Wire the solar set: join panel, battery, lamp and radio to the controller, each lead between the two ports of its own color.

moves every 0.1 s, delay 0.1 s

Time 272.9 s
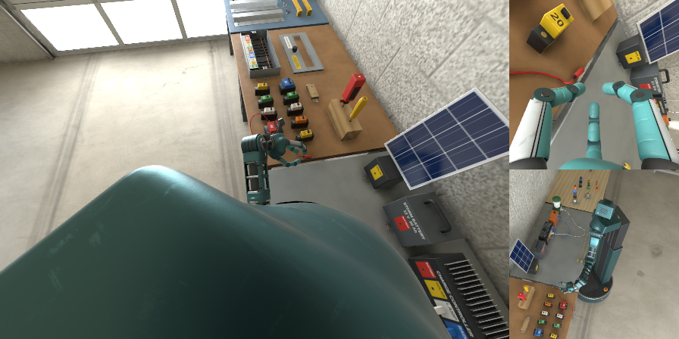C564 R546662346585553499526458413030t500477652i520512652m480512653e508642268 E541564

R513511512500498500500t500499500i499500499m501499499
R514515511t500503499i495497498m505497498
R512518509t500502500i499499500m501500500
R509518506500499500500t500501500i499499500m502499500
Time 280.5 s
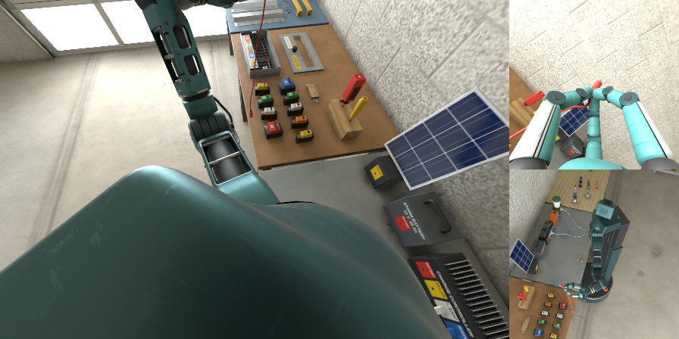C564 R513538384596486525515451414001t500489652i506503650m492505652e477590317 E541564

R531488474500509500500
R534488472500511500500
R535490471500512500500
R536492470500512500500
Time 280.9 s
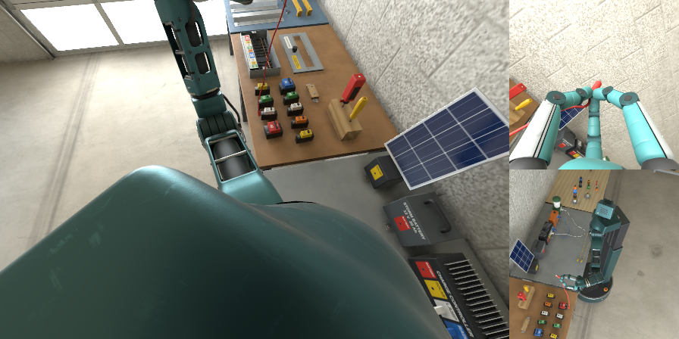C564 R525534374598486513504451413001t500489652i506503650m492505652e482590319 E541564

R536495470500512500500
R536496470500513500500
R536498470500514500500
R536500470500514500500
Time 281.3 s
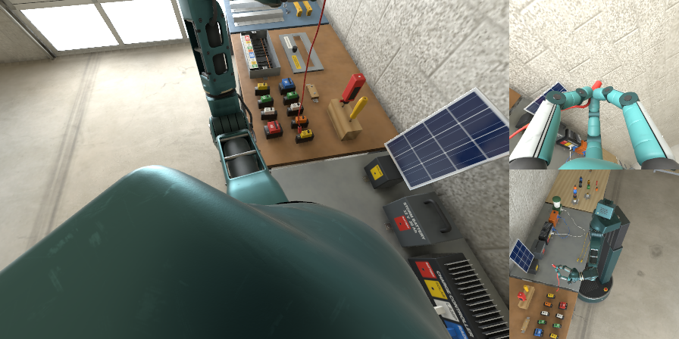C564 R540532361599485495489450414001t500489652i506503650m492505652e489592321 E541564

R535502469500513500500
R535503469500513500500
R535504468500513500500
R534506469500513500500
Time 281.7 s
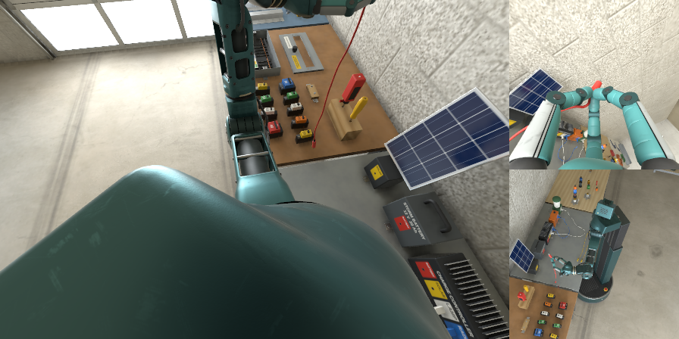C564 R556534346596485475471450418001t500489652i506503650m492505652e498594322 E541564

R533508468500513500500
R533510468500513500500
R533511468500512500500
R532513467500512500500
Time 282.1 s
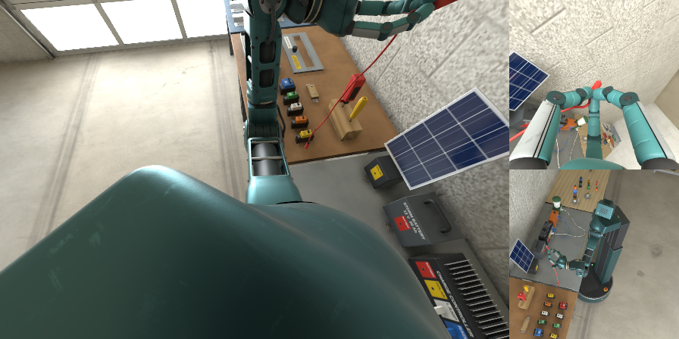C564 R568538334591485460459450424001t500489652i506503650m492505652e509599320 E541564

R530515467500511500500
R528518467500510500500
R526521467500510500500
R524524468501510500500
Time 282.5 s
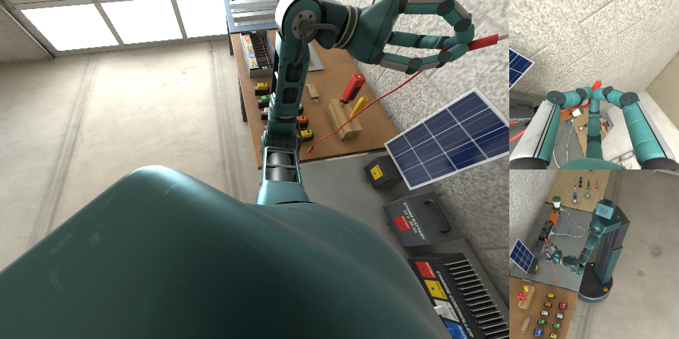C564 R580545320584485447448450431001t500489652i506503650m492505652e519606315 E541564

R520527468501509500500
R516530468500509500500
R510533469500509500500
R505536471500509500500
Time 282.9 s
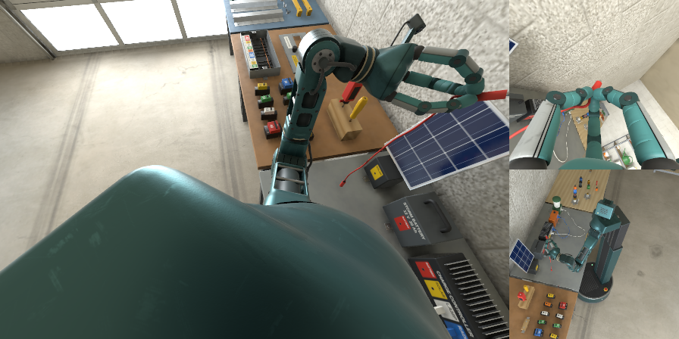C564 R586557307576485437439451438001t500489652i506503650m492505652e525617306 E541564

R498538474500508501500
R494540476500508501500
R490540477500507500500
R488540477500506500500
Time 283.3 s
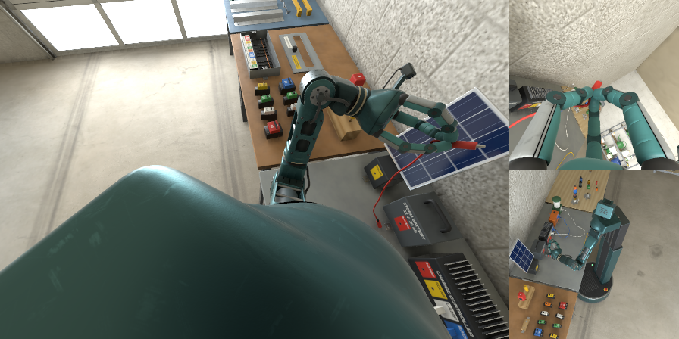C564 R584573296569485429433450445001t500489652i506503650m492505652e523629293 E541564

R487540478501505500500
R487540478501504500500
R488540478500503501500
R490539477500503502500
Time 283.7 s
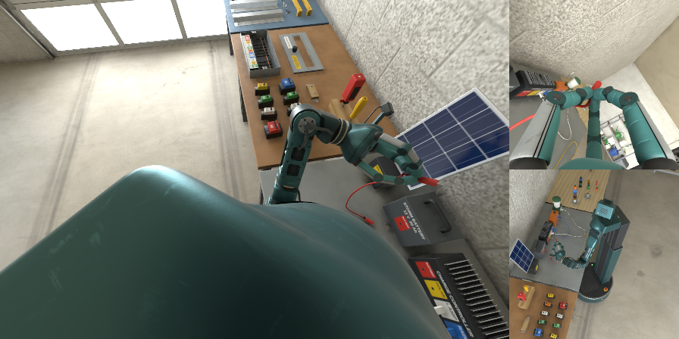C564 R579590287565485425430450449001t500489652i506503650m492505652e518638278 E541564

R493539476501502503500
R495540475501502505500
R499540475501502507500
R504540476502503509500
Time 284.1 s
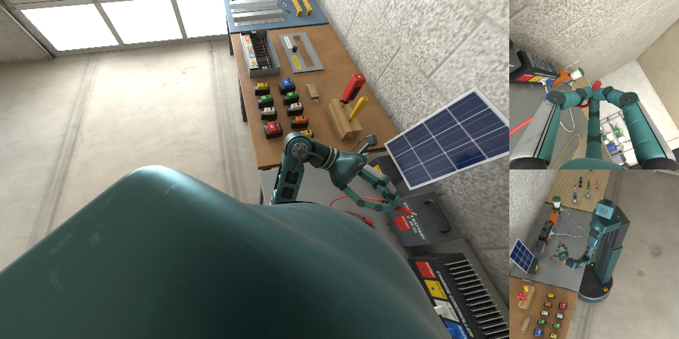C564 R577606277564490424432446450001t500489652i506503650m492505652e515643262 E541564

R509539476503503512500t500506497i497498498m508495495
R513539477502504514500
R516537477502504515500
R519536478502503516500t500507497i496497498m510494495
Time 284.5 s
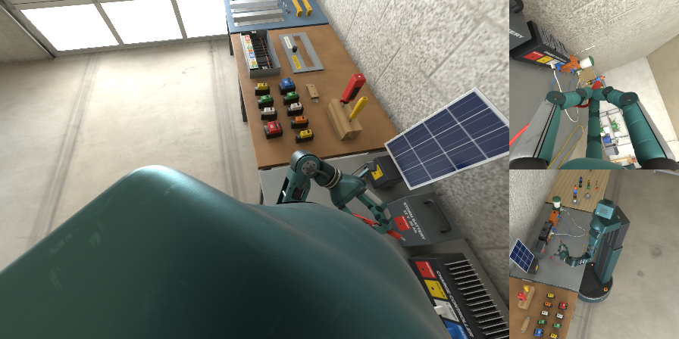C564 R582622267560503420440436452001t500489652i505503649m492505652e514644254 E541564

R521535479502502517500t500508496i494497496m511494493
R523534479502501517500t500509495i493496495m513493492
R525534479503498516500t500511495i491495495m515492491
R525533479504494515500t500512494i490494494m516491490
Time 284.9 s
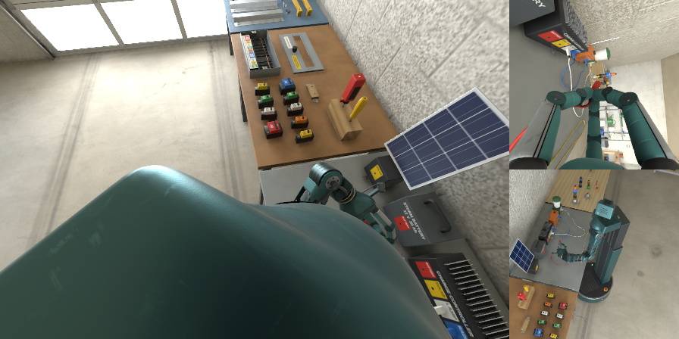C564 R591637258556519419455425451000t500490652i504503649m492505652e515645251 E541564

R523529480506489512500
R520525481508486509500
R516521483509484506500
R513517486510483503500
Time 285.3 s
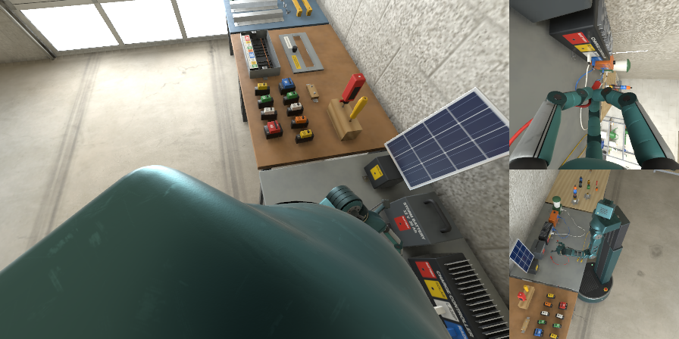C564 R600649251565534433476425438000t500490652i504502649m492505652e510645245 E541564

R511514487510483502500t500510495i493496496m514492492
R509513488510483501500t500506497i498499499m509495495
R508512489510483501500t500505498i499499500m507496496
R508511490510483501500
